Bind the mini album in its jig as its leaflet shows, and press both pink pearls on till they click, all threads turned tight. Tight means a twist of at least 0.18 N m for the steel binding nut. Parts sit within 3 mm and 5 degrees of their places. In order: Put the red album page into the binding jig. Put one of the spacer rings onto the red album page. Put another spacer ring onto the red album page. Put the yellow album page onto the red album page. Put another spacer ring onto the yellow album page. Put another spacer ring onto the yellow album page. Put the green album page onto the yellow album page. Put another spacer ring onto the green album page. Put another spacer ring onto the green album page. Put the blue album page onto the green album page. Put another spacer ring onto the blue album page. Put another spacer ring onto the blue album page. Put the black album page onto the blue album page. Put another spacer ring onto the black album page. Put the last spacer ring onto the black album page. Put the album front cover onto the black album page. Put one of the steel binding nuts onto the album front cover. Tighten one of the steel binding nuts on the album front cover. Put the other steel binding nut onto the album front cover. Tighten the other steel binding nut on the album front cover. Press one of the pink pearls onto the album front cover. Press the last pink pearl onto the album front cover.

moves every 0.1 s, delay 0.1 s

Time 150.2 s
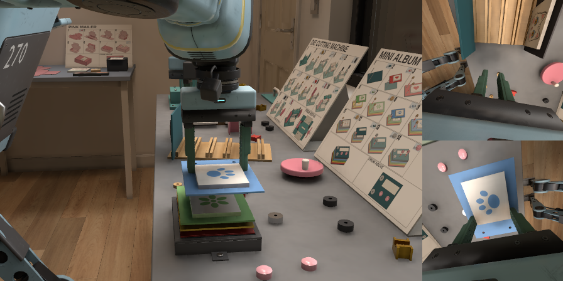C515 R501560424500600500400500490073e481487351 L491555500500600500596500474022e466470566

hold
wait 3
R497502506
R495503512
R494504514e506499511
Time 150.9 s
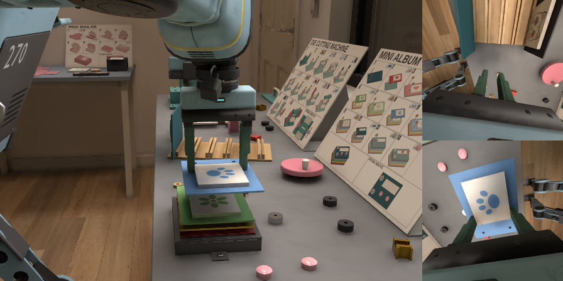C515 R500560425500600500400500490073e481487352 L491555500500600500596500474022e466470566

R495504512501500500500
R497504507
R499505502
R500506500
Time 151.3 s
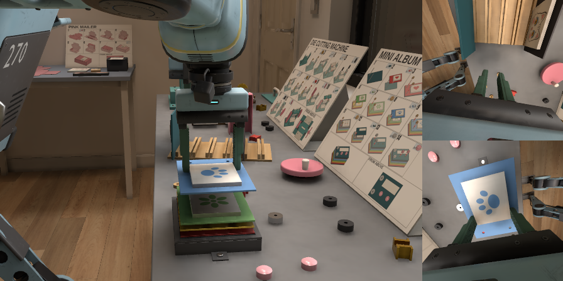C515 R498562429500600501401500490073e483487356 L491555500500600500596500474022e466470566

R500507500
R500511500
R500515500
R500516499
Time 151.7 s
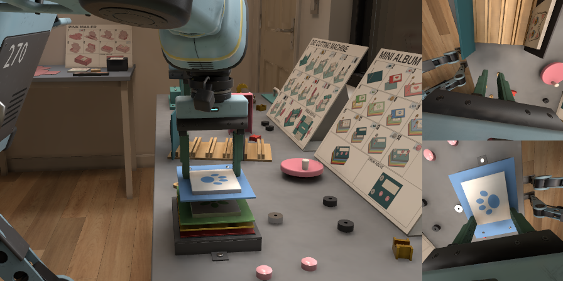C515 R498565430500600501401500490073e483489356 L491555500500600500596500474022e466470566

R500514500
R500508500
hold
hold
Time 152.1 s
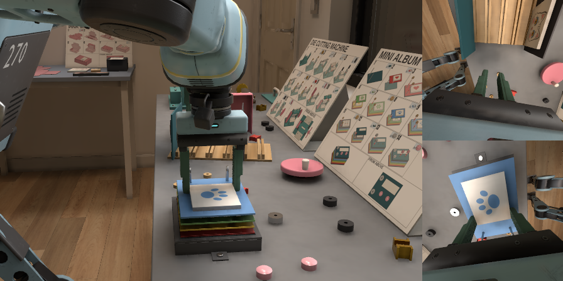C515 R499571430500600501401500490073e484493357 L491555500500600500596500474022e466470566

hold
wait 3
R500500500500500500514 L500500500500500500512
hold
hold
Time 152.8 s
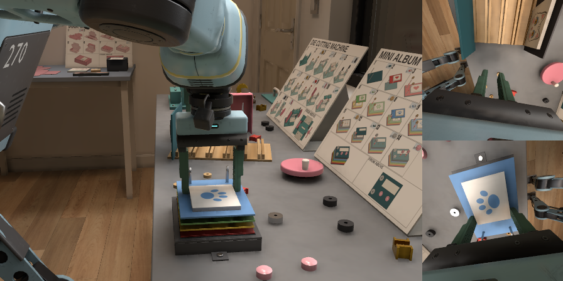C515 R498571429500600501400500490083e484493357 L491555500500600500596500474030e466470566

hold
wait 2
R500497500
R500485500
R501470499 L501501499500499500500
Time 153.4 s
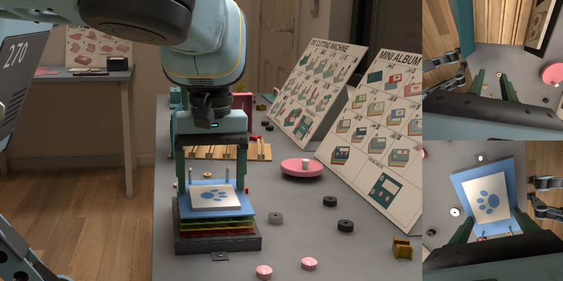C515 R498570429500600501400500490087e484493357 L491555500500600500596500474034e466470566

R501460493e496476492 L503509492500495500500
R502458486 L506519483500490500500e515508480
R503472478 L510530473500484500500
R503490474 L512535467500481499500
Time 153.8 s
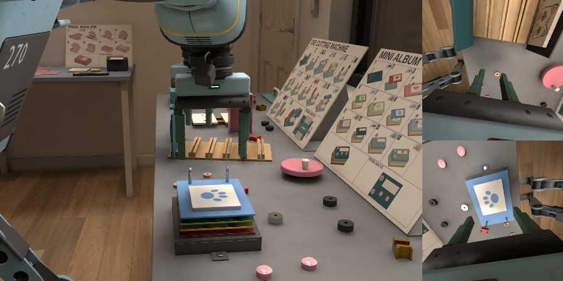C515 R499553425500600501401501490087e481484352 L493561495500600500599500484034e470472562

R502501477 L509532472500483500500
R502500484 L507522480499488499500
R500499492 L504511490499494499500
R500500498 L501504497
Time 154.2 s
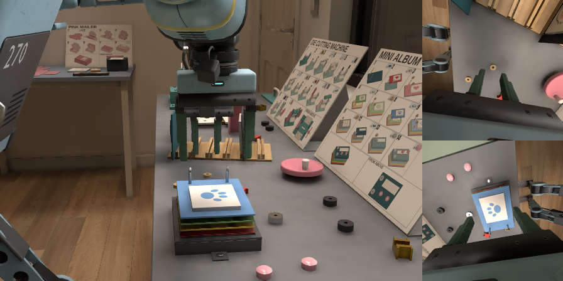C515 R500552417500600501401500490087e476483344 L497573484500600500600500506034e477481550

hold
L500500500500500500500
hold
hold
L500514501
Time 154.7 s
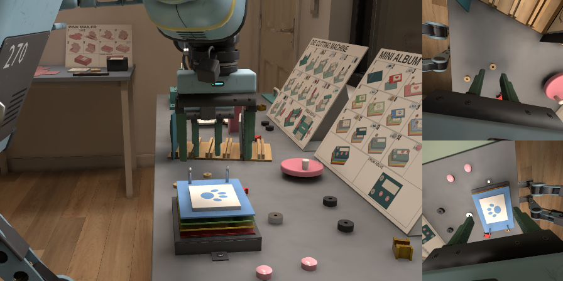C515 R500552416500600501401500490087e476483344 L497573484500600500600500507034e478481549

L500528502
L500530502e503516494
L501523500
L500513500
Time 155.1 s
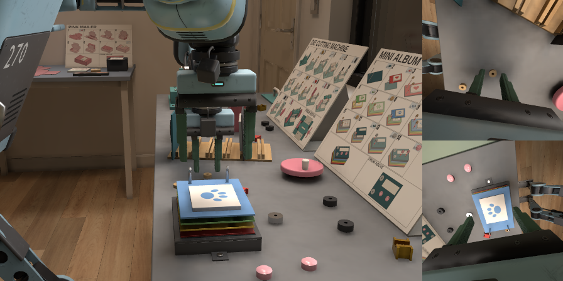C515 R500552416500600501401500490087e476483344 L497583485500600500600500507034e478487547

hold
L500500500
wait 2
L501500500500500500466
hold
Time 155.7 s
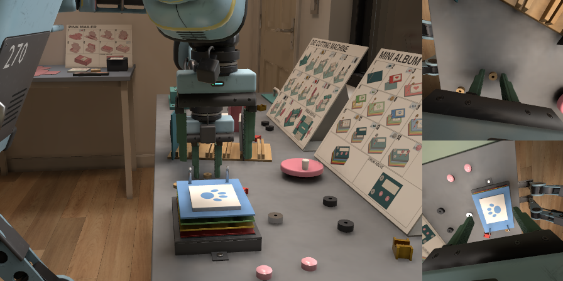C515 R500552416500600501401500490087e476483344 L497586485500600500600500507034e479489546

hold
hold
hold
hold
L500485500
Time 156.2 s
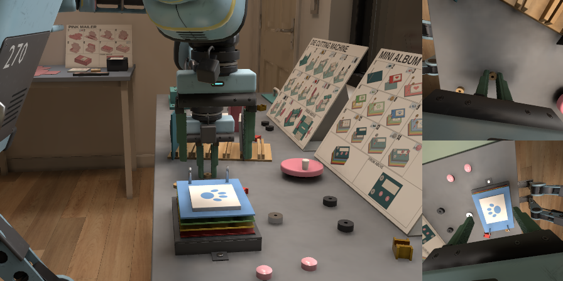C515 R500552416500600501401500490087e476483344 L497586485500600500600500507017e479489546

R500500499 L500469499
R502499497 L499456495500502500500
R505500493 L498453489500504500500
R512500484 L496463472500510500500e504478481
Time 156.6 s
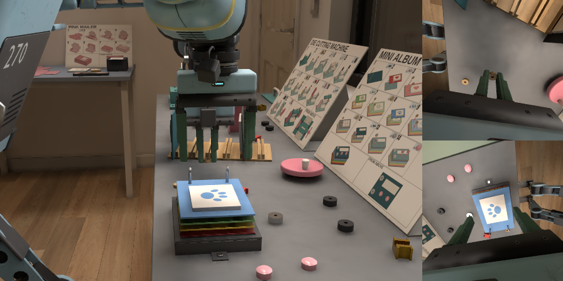C515 R500552416500600501401500490087e476483344 L497574484500600500600500506017e478482548

R518500476 L494479455501517501500e510487464
R521500471 L493489445501520501500
R523500470 L493494444500520500500
R523500471 L493496445499520500500
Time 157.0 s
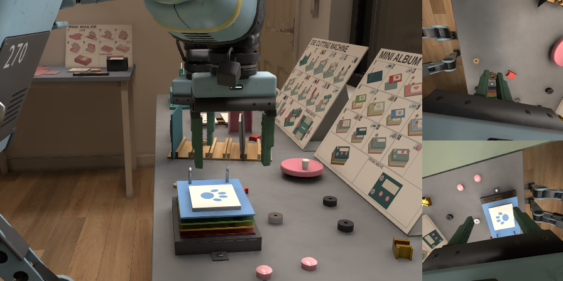C515 R507552407500600501401500490087e472483339 L494563467500600501599500484017e481476535

R521500473499500500500 L493496448500519500500
R516500478 L494497458500515500500
R512500484 L496498471500511500500
R506500492 L498499486
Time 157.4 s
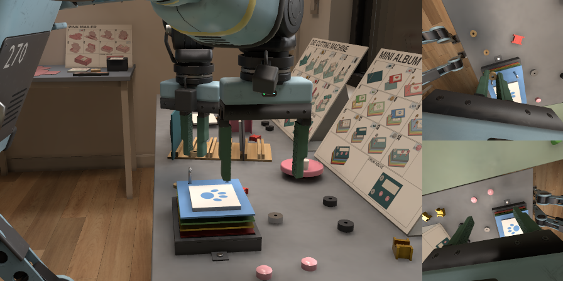C515 R516552395500600500401500490087e469484335 L491561445500600501591501458017e483479516

L499500496
L500500500499500499500
hold
L500500500500500500500
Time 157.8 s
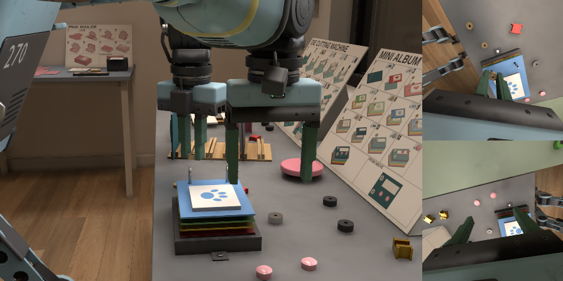C515 R518552393500600500401500490087e468484335 L491561441500600500588500453017e483480513

L500500500
hold
hold
L498505496
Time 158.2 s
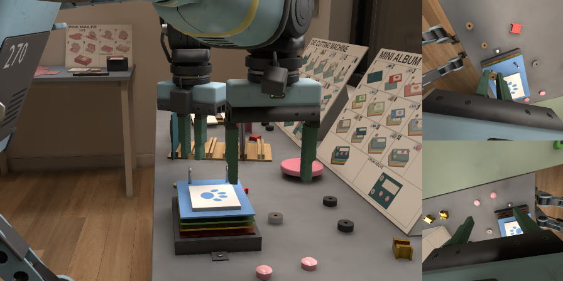C515 R518552393500600500401500490087e468484335 L491561441500600500588500453017e483480513

L496509492
L497509493
L499506497
L500505500
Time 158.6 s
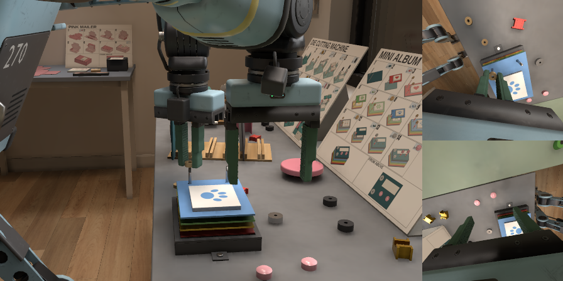C515 R518552393500600500401500490087e468484335 L490564439500600500588500453017e483481510

L500506501
L500510500e500503497
L500515500
L500515500
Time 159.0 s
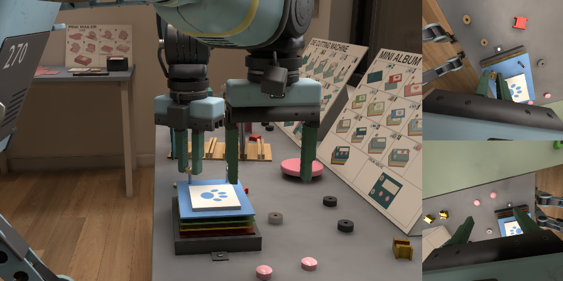C515 R518552393500600500401500490087e468484335 L490567439500600500588500453017e483483510

L500513500
L500507500
hold
hold
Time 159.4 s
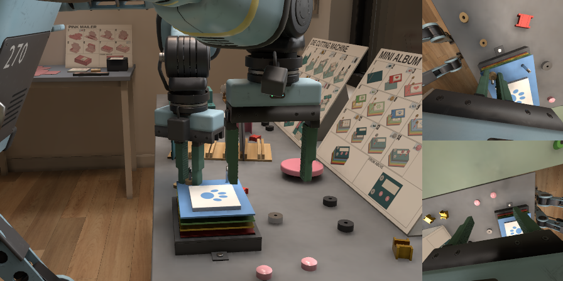C515 R518552393500600500401500490087e468484335 L490572439500600500588500453017e483486509

hold
hold
L500500500500500500517
hold
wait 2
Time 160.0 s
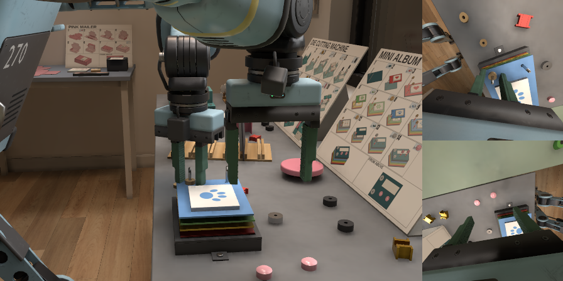C515 R518552393500600500401500490087e468484335 L490572439500600500588500453034e483486509

hold
hold
L500494500
L500482500
L498475508499496500500
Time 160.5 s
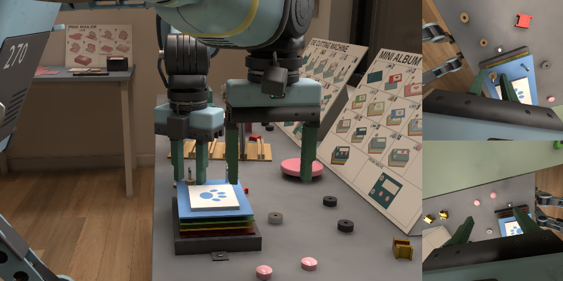C515 R518552393500600500401500490087e468484335 L489570439500600500588500453034e483485509

L494476521498490500500
L491490534498484501500
L489508540497481501500
L489520542497480501500e497501541
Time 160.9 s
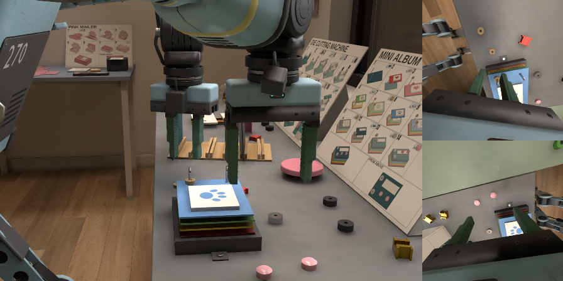C515 R518552393500600500401500490087e468484335 L487563449500600497595499470034e483479520

L489523541497480501500
L490519536498483501500
L492515527499487501500
L495509516499492501500
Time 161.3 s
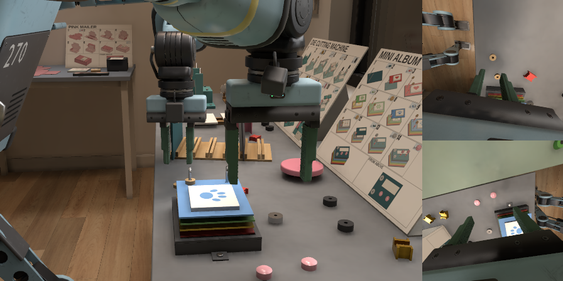C515 R518552393500600500401500490087e468484335 L482572466500600493600500497034e481480536

hold
hold
hold
hold
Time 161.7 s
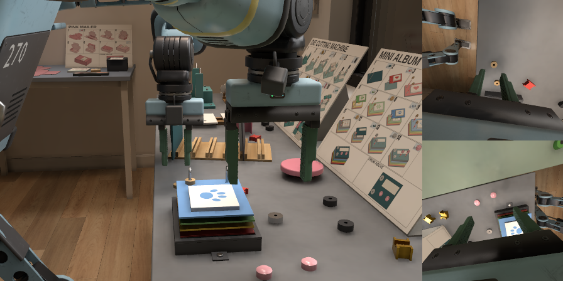C515 R518552393500600500401500490087e468484335 L481573469500600492600501502034e480482540

hold
L501514501500500499500
L502527502
L501529501e503515492
L501523500e502512493
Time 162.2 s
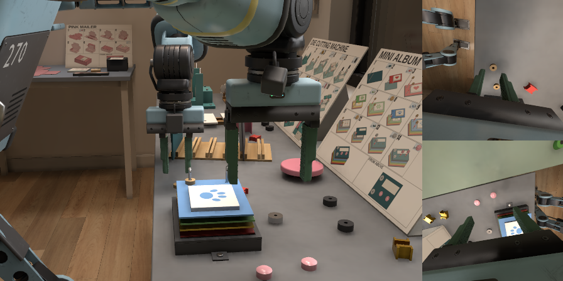C515 R518552393500600500401500490087e468484335 L482579469500600493600500502034e481486540

L500513500e501508496
Le500503500
hold
hold
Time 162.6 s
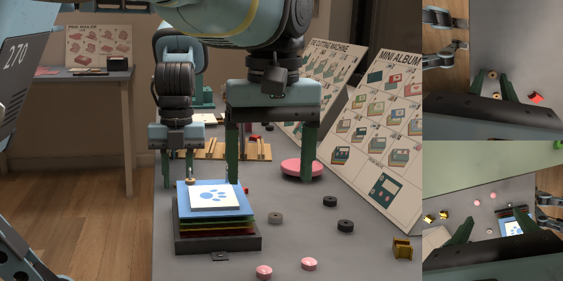C515 R518552393500600500401500490087e468484335 L482586469500600493600500502034e481489538

hold
L500500500501500500466
hold
L500500500500500500500
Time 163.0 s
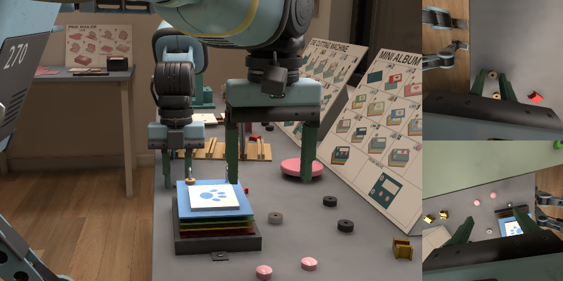C515 R518552393500600500401500490087e468484335 L482585469500600493600500502022e481489538

hold
hold
hold
L500484500
L501466499
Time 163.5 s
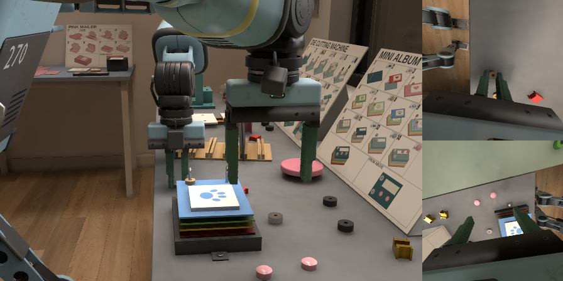C515 R518552393500600500401500490087e468484335 L482585469500600493600500502016e481489538

R500500498 L506454494500502500500
R500500496 L512452487500505500500
R501501491e496498496 L524464474500511501500
R501501488e494498494 L535481463500516501500
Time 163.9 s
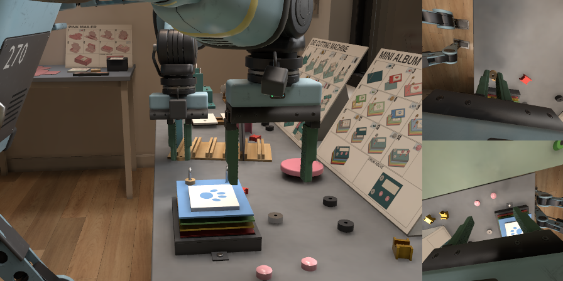C515 R518552392500600500401500490087e468484334 L485567466501600493600499498016e480479539

R502500486e493500493 L540491458500518500500
R502500486e493498494 L539494459500517499500
R501500489e494498495 L532496467500514499500
R500500492e496500496 L523497476500510500500
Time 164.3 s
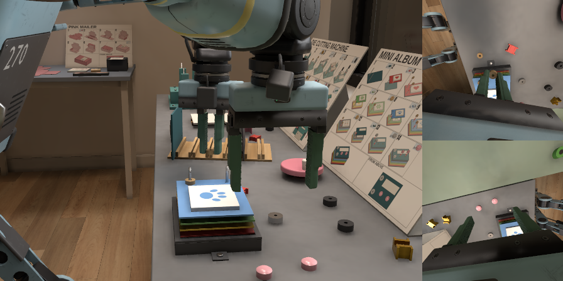C515 R518552387500600500401500490087e465484332 L501561449498600493596500473016e483481523

L512500488500505500500
hold
hold
hold
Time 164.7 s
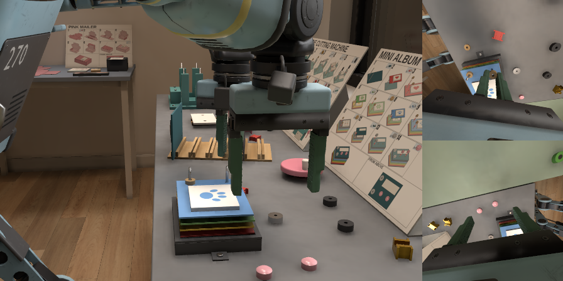C515 R518552385500600500401500490087e464484331 L507560443497600493593500464016e483483515

hold
hold
hold
L498504494
L496508489
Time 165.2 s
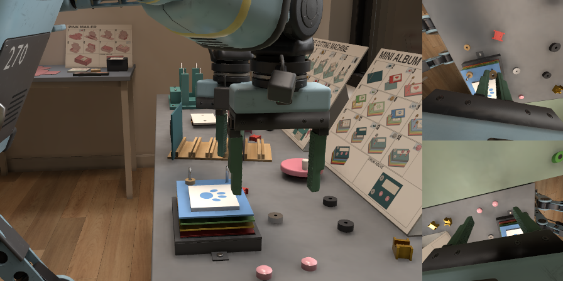C515 R518552385500600500401500490087e464484331 L507561443497600493593500464016e483483515

L497508491
L499506497
L500505500
L500507501
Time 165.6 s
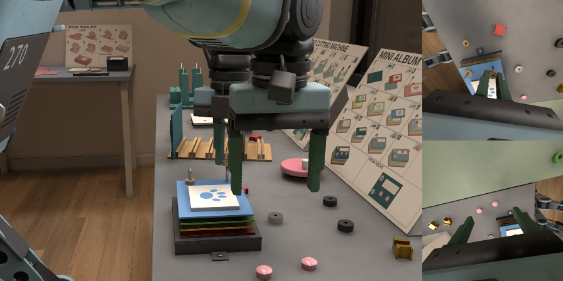C515 R518552385500600500401500490087e464484331 L506564439497600493593500464016e483485512

L501511500
L500515500
L500515500
L500512500
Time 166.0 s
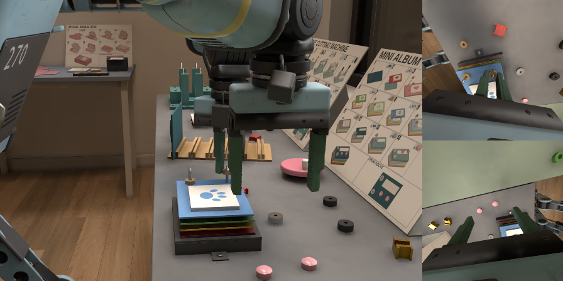C515 R518552385500600500401500490087e464484331 L506568440497600493593500465016e483488512

L500507500
hold
hold
hold
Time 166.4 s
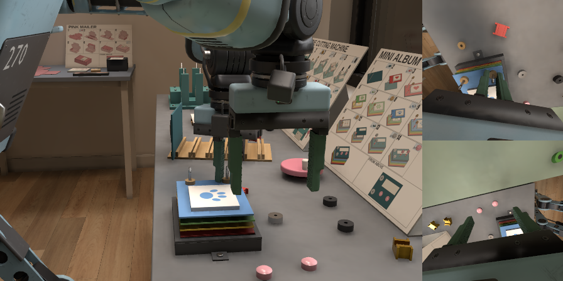C515 R518552385500600500401500490087e464484331 L506572440497600493594500465016e483490511

hold
L500501500500500500518
hold
hold
hold
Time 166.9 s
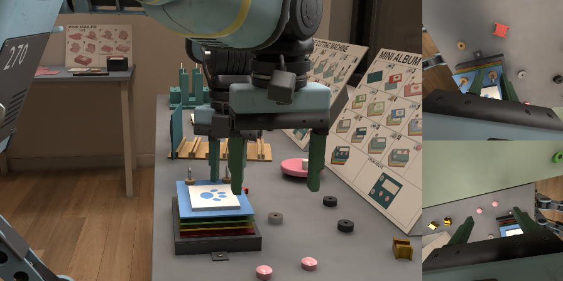C515 R518552385500600500401500490087e464484331 L506572440497600493594500465034e483490511

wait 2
L500492500
L500478501
L502467510
L503464524500498499500e499472526
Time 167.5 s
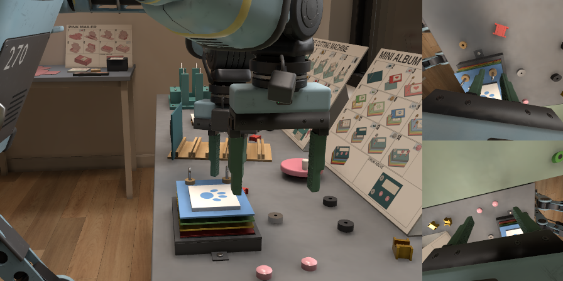C515 R518552385500600500401500490087e464484331 L506567440497600493593500464034e483487512

L506470539501496499500e497473537
L507481550501495499500e495480545
L507491556501494499500
L509492557501494498500
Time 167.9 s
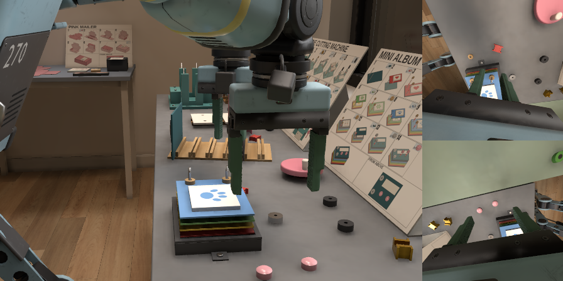C515 R518553385500600500401500490087e464484331 L508555455500600494595499469034e482477527

L509492557502494499500
L508493557502494499500
L508493557502495499500e482492542
L508493557502495499500e481492538
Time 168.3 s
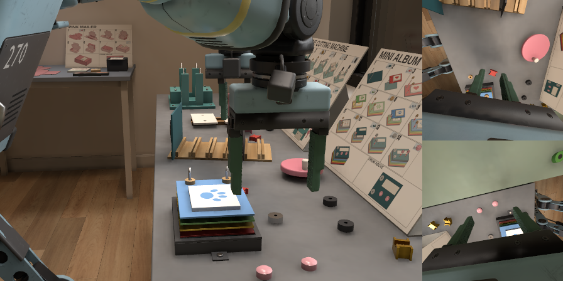C515 R518552385500600500401500490087e464484331 L512551480503600496598497478034e477474548

L508492556501494498500e479494537
L507493555501494498500
L506493548502495499500
L505495536502496500500
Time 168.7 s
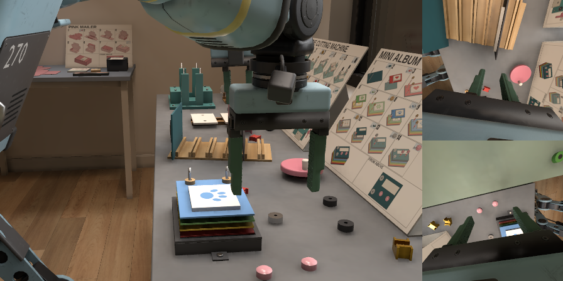C515 R518552385500600500401500490087e464483331 L515548505506600498599494486034e468471565

L504497522
L502499509
hold
L500500500500500499500
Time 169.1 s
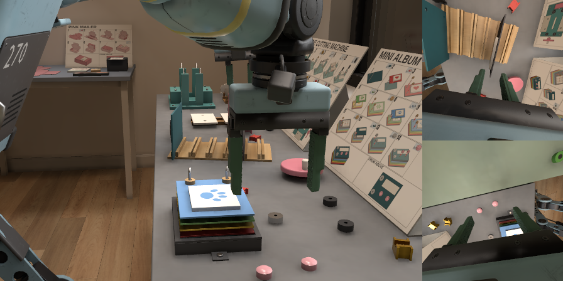C515 R518552385500600500401500490087e464483331 L517547516506600499599494490034e464471570

hold
hold
hold
L503514498500499502488
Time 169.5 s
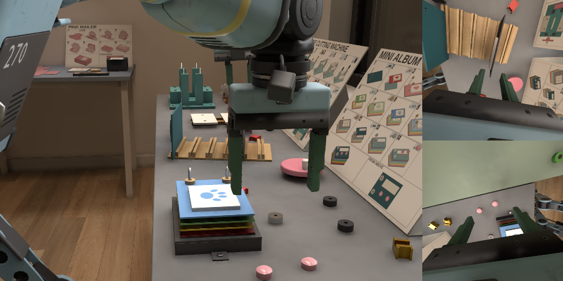C515 R518552385500600500401500490087e464483331 L517547516507600499599493489034e463471571

L505528498500499504500
L504531499e510514491
R501500500 L502524500e506508494
L500513500500500500500e504505496
